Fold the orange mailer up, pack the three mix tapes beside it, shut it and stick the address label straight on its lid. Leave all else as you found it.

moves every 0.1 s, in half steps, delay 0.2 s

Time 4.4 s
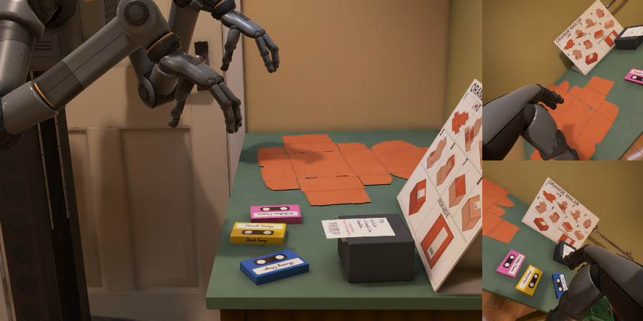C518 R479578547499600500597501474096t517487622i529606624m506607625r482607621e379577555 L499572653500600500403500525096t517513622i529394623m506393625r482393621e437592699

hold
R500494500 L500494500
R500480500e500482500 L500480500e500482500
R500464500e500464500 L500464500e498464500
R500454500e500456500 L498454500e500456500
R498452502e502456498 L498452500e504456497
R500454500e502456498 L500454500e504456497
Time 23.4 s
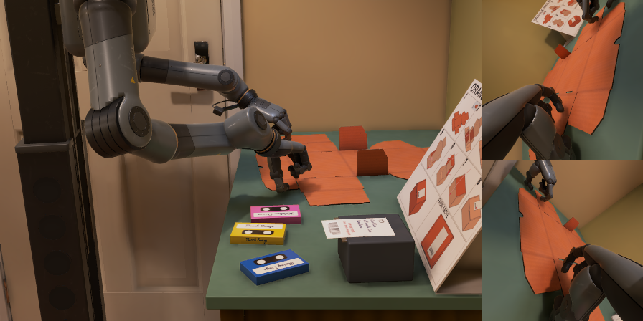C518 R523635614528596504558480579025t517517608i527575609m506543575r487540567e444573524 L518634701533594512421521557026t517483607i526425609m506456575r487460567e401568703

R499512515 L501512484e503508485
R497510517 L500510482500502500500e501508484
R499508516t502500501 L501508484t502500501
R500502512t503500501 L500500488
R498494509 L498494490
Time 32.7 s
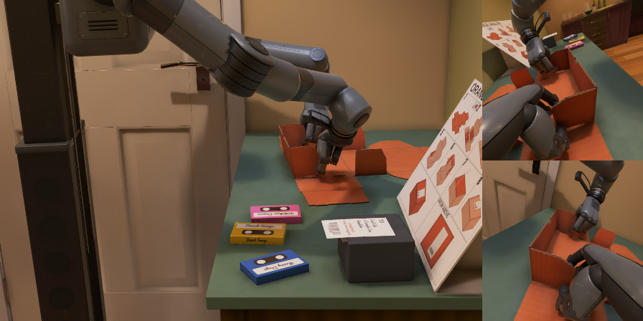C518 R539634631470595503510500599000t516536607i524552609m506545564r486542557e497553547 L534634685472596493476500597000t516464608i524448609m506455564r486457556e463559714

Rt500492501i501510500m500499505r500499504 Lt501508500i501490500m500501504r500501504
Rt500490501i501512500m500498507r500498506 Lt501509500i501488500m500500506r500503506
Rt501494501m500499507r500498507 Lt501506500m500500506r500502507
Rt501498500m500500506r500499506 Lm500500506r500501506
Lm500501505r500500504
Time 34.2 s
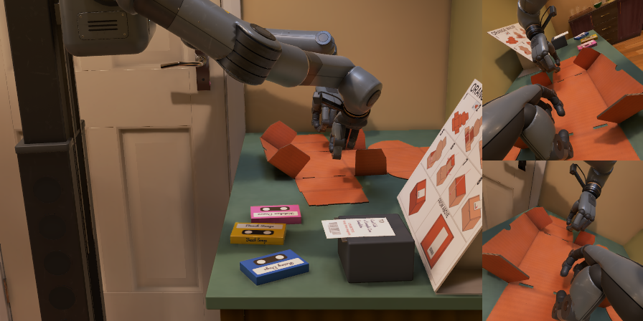C518 R551624632479598503518501598013t517526608i526567609m506544575r487540566e501547546 L547623686480598494468500595012t517474607i526434609m506456575r487460567e467556715

R552506506 L551506502
R531508502500502498500 L529506501
L513504502
hold
R498498500
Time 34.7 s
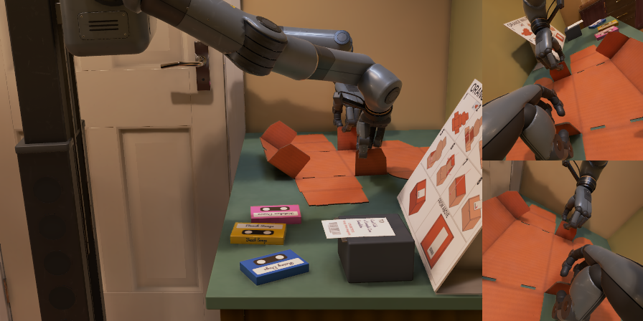C518 R566625633485599502524501597013t517526608i526567609m506544575r487540566e504545557 L561625687486599495462500592012t517474607i526434609m506456575r487460567e478553708

L498498500
hold
hold
R500500502t500505499i499495500 Lt500495500i499505500
R501500504502500500500 L500500500500500498500
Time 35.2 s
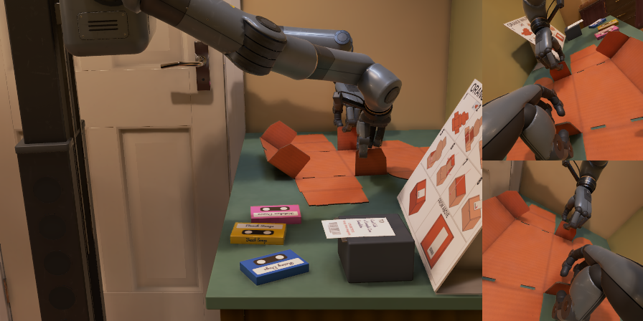C518 R566625633485599502524501597013t517526608i526567609m506544575r487540566e504545558 L561625688486599495462500592012t517474607i526434609m506456575r487460567e478553707

Rt500504500 Li499505500
Ri499495500 Li499505500
Lt500499500i500505500
Rt500501500i499495500 Lt500499500i500505500
Rt500503500i499495500 Lt500497500i500505500
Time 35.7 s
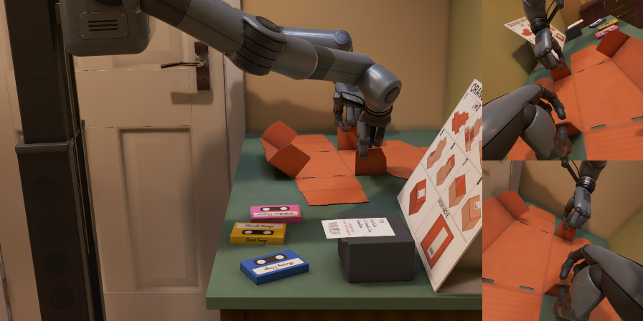C518 R566625634485599503524500597005t517531608i525561609m506544575r487540566e504546558 L561625688487599495462500592004t517469608i525440609m506456575r487460567e478553707

Rt500503500i500495500 Lt500496500i500505500
Rt500504500i500495500 Lt500496500i500505500
Rt500504500i500496500 Lt500496500
Rt500504500 Lt500496500
Rt500500499i500499500 Lt501495497i500506496m500500499r500500499
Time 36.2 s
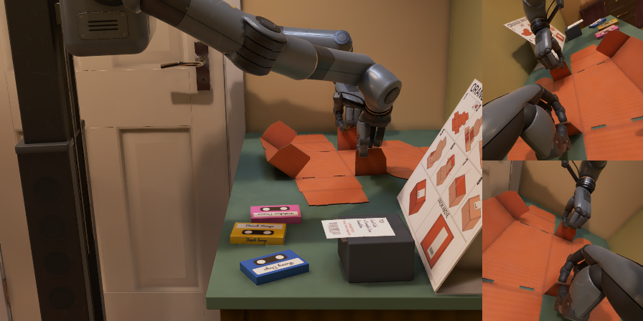C518 R566625634485599503524500597000t517534608i524553609m506544575r487540566e504546558 L561625688487599495462500592000t517465608i524448609m506456575r487460567e478553707

Rt501506496i499494495m500500499r500500499 Lt502489493i499512491m500500497r500500497
R500500500498500492500t502513493i499488491m500500497r500500497 L498500500503500493500t503484490i499516487
R496498499494500479500t503517490i499484488 L494498499508500480500m500500497r500500497
R489498496491500465500m500500497r500500497 L487498498514500469500t503483491i499517488m500500497r500500497
R483496497490498459500t504517491m500500497r500500497e490500441 L483498497517502462500m500500497r500500497
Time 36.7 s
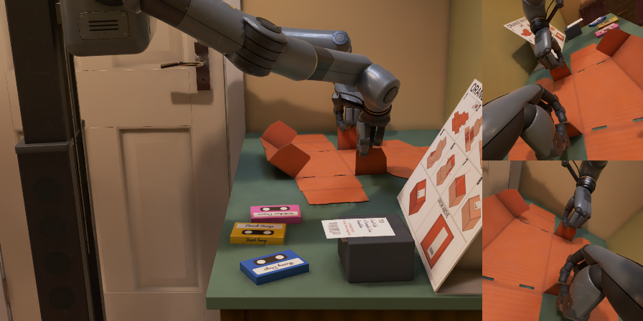C518 R566625634490599502524500597000t517537607i524551608m506544573r487540564e504546557 L562625688491600496462500593000t517463607i524449609m506456572r487460564e476553708

R479500498489496455500i499484488m500500497r500500497 L481500498516502458500m500500497r500500497
R477502498489496453500m500500497r500500497 L480502500518502456500
R475506499489496455500m500500497r500500497 L476506501518504456500i499517487m500500497r500499497
R473508497489496453500 L471512499518504456500
R469514496487494454500m500500497r500501498 L467518500520506457500t506483490m500500497r500499498
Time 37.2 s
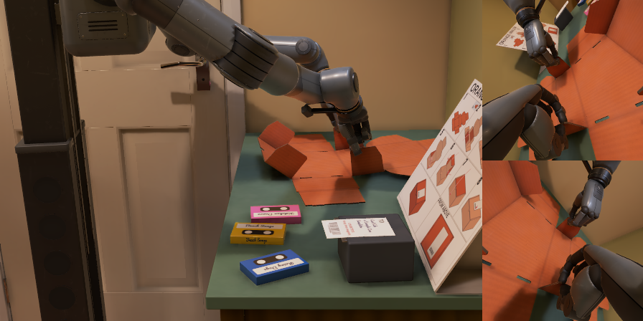C518 R563624634529596493522500598000t515537607i524551609m506544568r487540560e499549544 L558624686528595510464501593000t515463607i524449609m506456568r487459560e456560717

R464522495483492456500 L462524501525508460500
R464528495477492464500 L462532501529508470500
R466538492469492478500m500501498r500501499 L464542501532510486500t507483490m500499499r500499499
R472546493469492490500 L468550504530510496500
R484550491479494498500 L479554508521508502500
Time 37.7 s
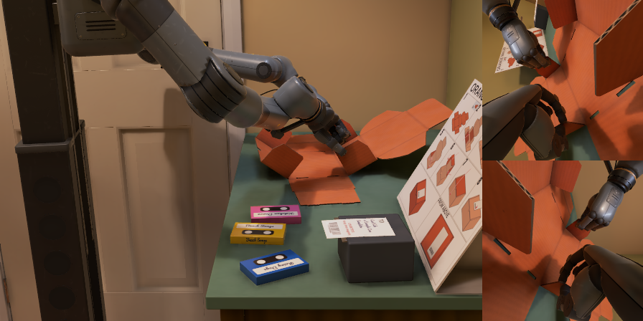C518 R554625634563576485515507599000t515537607i524552608m506544565r487541557e486563540 L550624685561576524470493595000t515464607i524449608m506456564r487458557e436565718

R496544489486496501500 L490546510513504504500
R504530491 L500532508507502503500
hold
hold
Ri498482486r500501501
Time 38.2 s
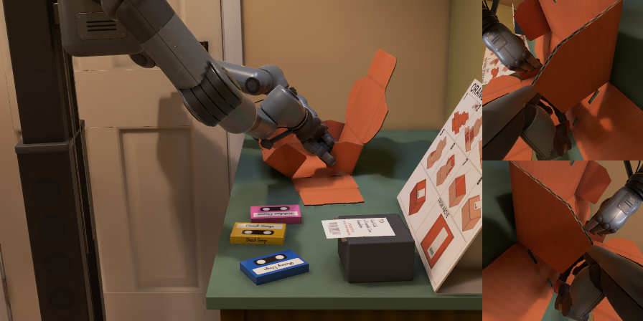C518 R549630634567572480511517598000t518536607i524552610m506545563r486542555e484565542 L546630685563572530475483595000t518465607i524449609m506455564r486457556e430567716

Lt502482491i499516489
Lt500492497i499508496
Lt500501500i500501500
L503516506t500501500i500499500
Lt501501500i500498500
Lt501501500i500497500
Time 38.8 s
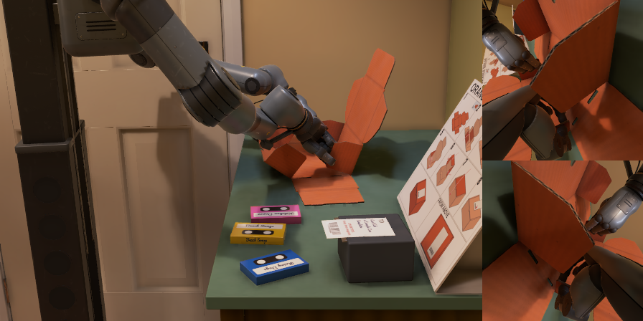C518 R549630634567572480511517598000t518536607i524552610m506545563r486543555e484565542 L545630685563572530475482595000t518467608i524449609m506455564r486457556e430567716

R506516491 Lt500503500i500495500
Lt500508501i501489500m500501505r500500504
Lt499508501m500502507r500502505
Lt500503499m500501507r500501506
Lt500498499m500500506r500501505
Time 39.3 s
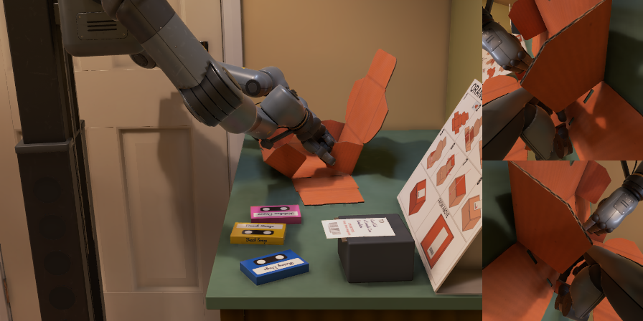C518 R549630634566572480511517598000t518536607i524552609m506545563r486543555e484565542 L545632686563572530475481595006t518471608i525443609m506456565r486457557e431567715

L511488502494498511500t500495499m500499504r500501505
L521470502485498525500m500499503
L533456504474498542500r500501502
L542448504466496556500r500500501e603456525
L544450504466496556500r500500501
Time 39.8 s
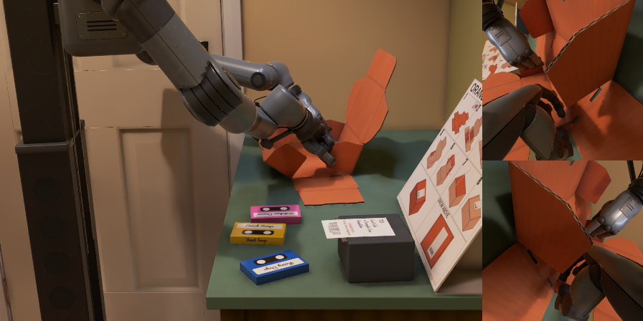C518 R549630634566572480511517598000t518536607i524552610m506545563r486543555e484565542 L547629686556578527476484596009t518472608i525436609m506456574r487460566e436564719

Rt503517492i499481485 L536464499469496551500
L524480497478498533500
L512492498491500514500
hold
hold
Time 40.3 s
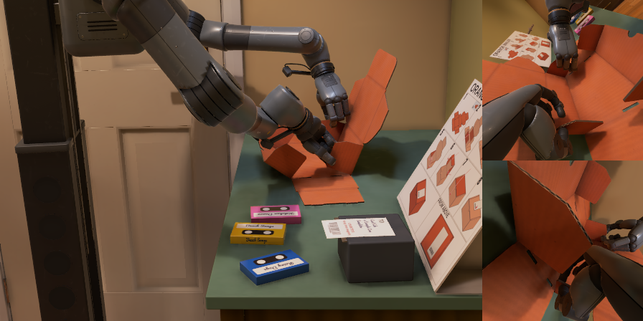C518 R550630634566572480511517598000t518536607i524552609m506545563r486543556e484565542 L554619686516599504476500597008t518471607i525436609m506456575r487460567e459556720

hold
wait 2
L504504501
hold
hold
L504506499499500504500i500501500
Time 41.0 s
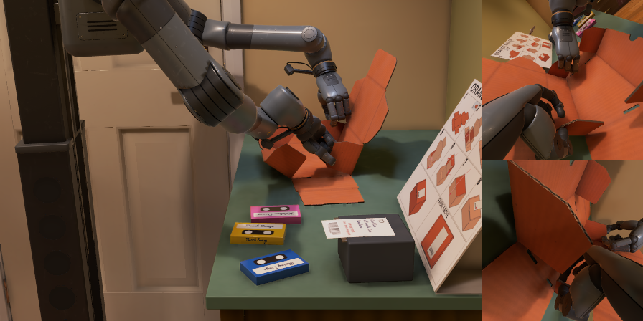C518 R549630634566572480511517598000t518536607i524552609m506545563r486543556e484565542 L555619686514599503476500597008t518471607i525436609m506456575r487460567e460556719

L506508501t500496500i500505500
L506504501499500504500
L502502500500500502500i500505500
L502502500t500498500i500505500
Lt500498500i500505500
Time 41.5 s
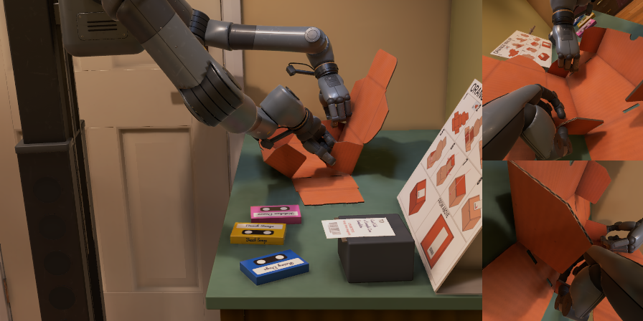C518 R550630634566572480511517598000t518536607i524552609m506545563r486543556e484565542 L555620686512599503476500597004t518468608i525440609m506456575r487460567e462556718

Lt500497500i500505500
Lt500496500i500505500
Lt500496500
Lt500500499i500501500
Rt502513495i499485489 L502502500500500498500t501494497i500506496m500500499r500500498
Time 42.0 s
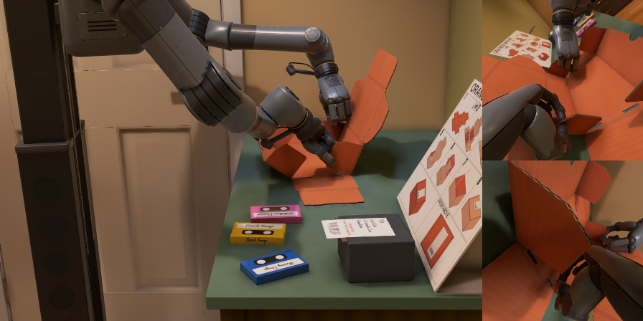C518 R550630634566572480511517598000t518536607i524552609m506545563r486543556e484565542 L555620686512599503477500597000t518465608i524447609m506456575r487460567e462556718

Rt501504499i500494497 L496506501502500489500t502488493i499512491m500500497r500500497
R506514491t500499500i500501500 L490508500506500478500t503483490i499515488
R502502491t500499500i500502500 L485510499509500472500i499514489m500500497r500500497
R497484493498500502500t500499499i500503500 L482512500510500467500t503483491i499515489m500500497r500500497
R485466497502502508500t500498499i500503500 L478514500510500466500m500500497r500500497
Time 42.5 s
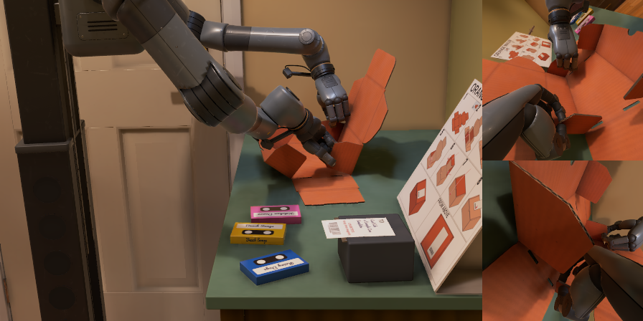C518 R549631633566572479511518598000t517534608i524552609m506545563r486543555e484565542 L554620686521598505476500597000t517463607i524449608m506456572r487460564e457557720

R475456497507506515500t500495500i501507500m500500502r500499501 L475518499510500466500i499515490m500500497r500500497
R462454495516510528500t500490500i501512500m500499505r500499505 L475520499510500466500
R452456493522514541500t500493500m500498507r500497506 L478522500510500467500m500500497r500499497
R448460494526516548500t500497500m500499507r500498507 L482524501509500472500
R446468494525516546500m500500506r500499505 L486526501508500476500m500500497r500499498
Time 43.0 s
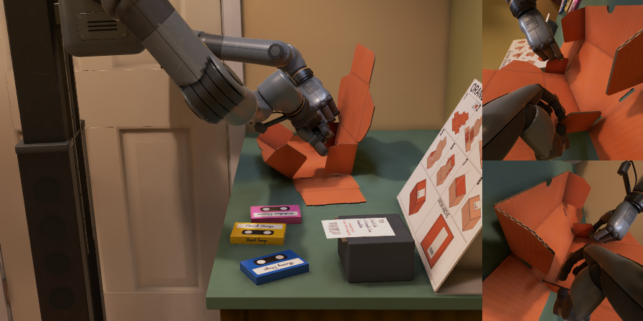C518 R545623632559578481512515598005t517530607i525558609m506545565r486543557e485562536 L551621685548587511476500597000t517463607i524449608m506456568r487459560e440560722

R444488495519512535500t500501500r500500504 L492524502506500487500
R446508496510506520500
R459520498504502509500m500500501 Lm500499499r500499499
R471522499
R486514501
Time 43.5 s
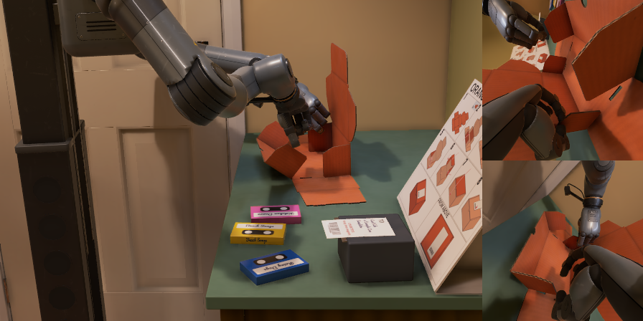C518 R526616631525597494522500598013t517526607i526566609m506544574r487540566e480560527 L547622685565574516476501597000t516464607i524449608m506456564r487458557e430562721

hold
hold
hold
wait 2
R507504503
R509504502
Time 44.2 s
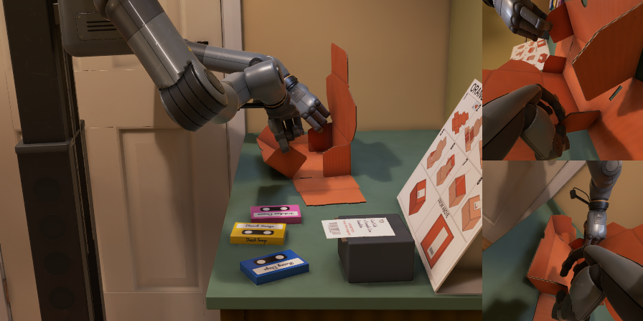C518 R522619630523597495522500598012t517526607i526566609m506543574r487540566e477562526 L547622685565574516476501597000t516464607i524449607m506455564r486457556e430562721

hold
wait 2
R504504499t500504500i500495500 L503516504
R506504499498498500500t500505500 L503514504
Ri500495500
R504502499500498502500i500495500
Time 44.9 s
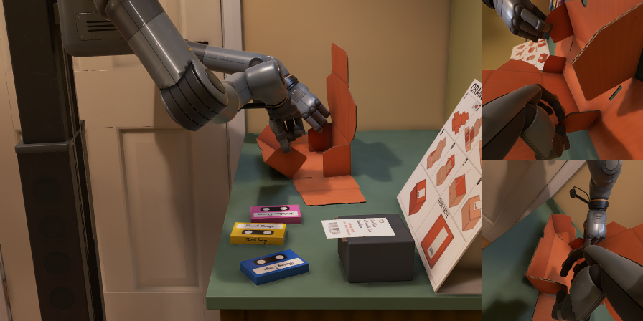C518 R522619631524597495522500598011t517527607i526565609m506543574r487540566e478562526 L547622685565574516476501597000t516464607i524449607m506455564r486457556e430562721

R502502500i500495500 L503514504
Rt500501500i500495500
Rt500502500i500495500
Rt500504500i500495500
Rt500504500i500495500
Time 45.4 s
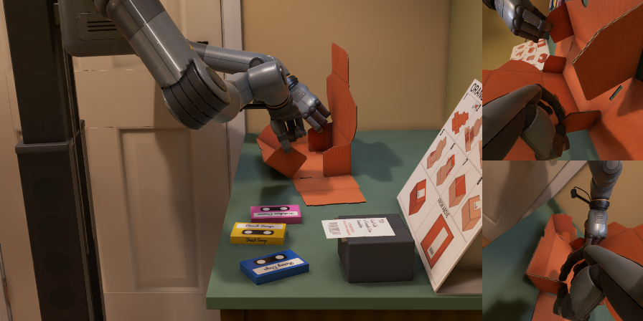C518 R523620630523597495520500598002t517531607i525557609m506543574r487540566e478561526 L547622685565574516476500597000t516464607i524449608m506455564r486457556e430562721

Rt500504500
Rt500504500
Rt501503498i500496497
Rt501509495i499490493m500500498r500500498
Rt503515491i499485488m500500497r500500497
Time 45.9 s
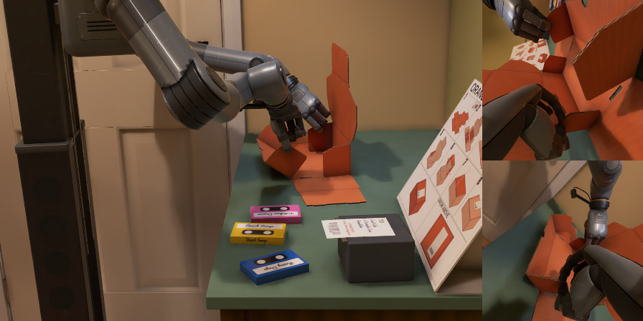C518 R523620630523597495520500598000t517536608i524552610m506543574r487540566e478561526 L547622685565574516476500597000t516464607i524449608m506455564r486457556e430562721

Rt503516490i499484487m500500497
R515500503501500506500t503517491i499483487m500500497r500500497
R527502505501500514500m500500497r500500497
R538504507502500520500m500500497e542472514
R542510506504500522500m500500497r500500497e542472516 L503514504502500500500
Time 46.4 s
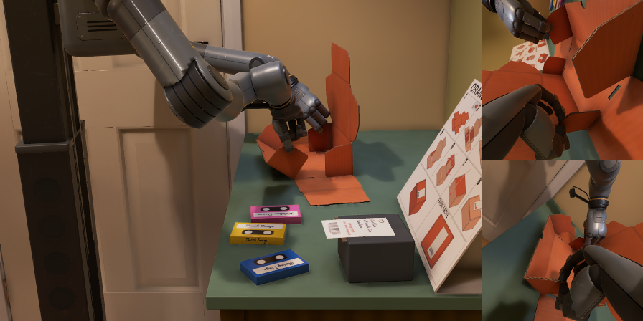C518 R524620631521598496520500598000t517537607i524551609m506544571r487540563e479561526 L547622685565574516476500597000t516464607i524449608m506455564r486457556e430562721

R542516504503500514500e530482517 L501514504502500489500
R539522503m500500497r500501497e518494517 L498516502502500477500
R535526501497500493500e505506517 L496516503504500467500
R531530502495500485500e497514515 L496516503506500458500
R525532501495502485500t507516491m500501498r500501499e492516514 L496516503506500456500
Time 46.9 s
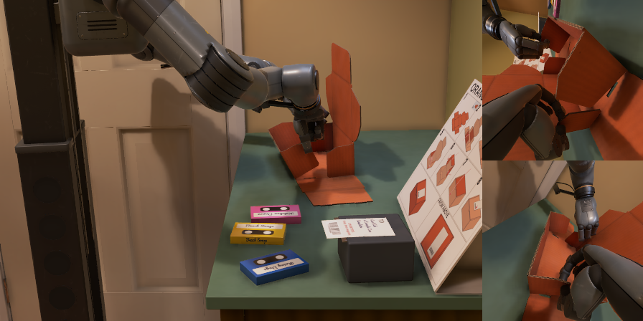C518 R534622632509600498520500598000t514537607i524550609m506544566r487541558e488555531 L548622685574566516477503597000t516464607i524449608m506455564r486457556e428562720

R520532500495502487500 L496516503506500458500
R512526500 L495516505505500462500
L495516507504500469500
L497514507504500481500
hold
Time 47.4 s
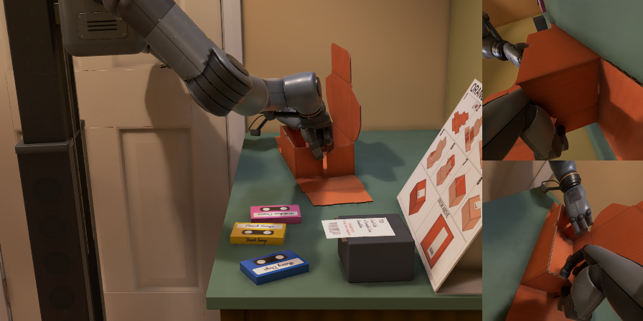C518 R540626633519598496521500598000t514537607i524550608m506545564r487542557e488558534 L548621685593532517479509597000t514463607i524450608m506455564r486457556e428558725

L495516505
L495516505501498494500
hold
hold
Rt507514493i499487492r500501499
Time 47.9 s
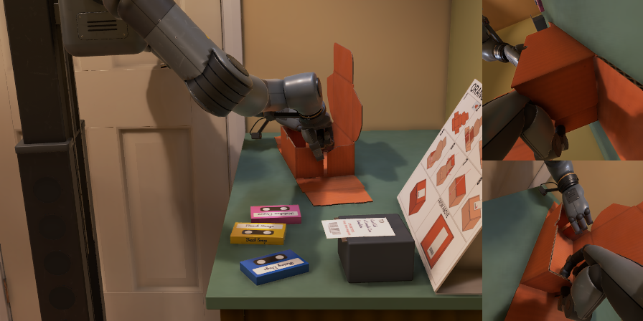C518 R540627633519598496521500598000t514537607i524550608m506545564r487542557e488558534 L548621685594529517479509597000t515463607i524449608m506455564r486457556e429557726

Rt503505498i500495497r500501500
Rt500499500i500501500r500499500
Rt500499500r500499501
Rt500498500i500502500
Rt500498500i500502500
Rt501495500i501506500m500500501r500500501
Rt502490500i501513501m500499506r500499504
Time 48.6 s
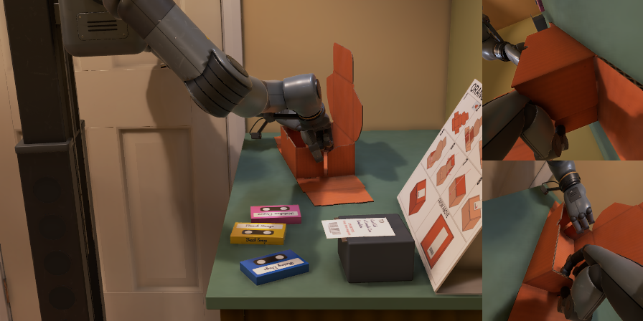C518 R540627632519598495521501598000t513535607i524552608m506545563r487542557e487558534 L548621685594530517479510597000t515463607i524449608m506455564r486457556e429557726

Rt503486501i502517501r500498506
Rt503487502i502517501m500500511r500499506
Rt502491501r500500505
R502506500500500500500t501497500m500501508r500500503
Rm500501509r500500502
